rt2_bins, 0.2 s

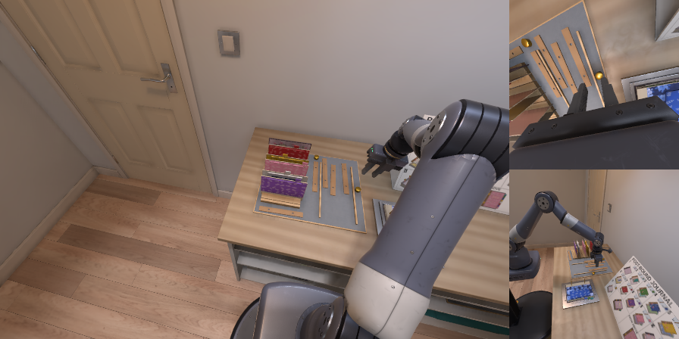R 596 -133 114, 8 17 -98, -2 -99 -17, 28. Base. Camera 16 170 731, 62 14 -77, 22 -97 0

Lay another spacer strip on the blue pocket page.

0 145 149 107 109 137 135 190 128 128 128
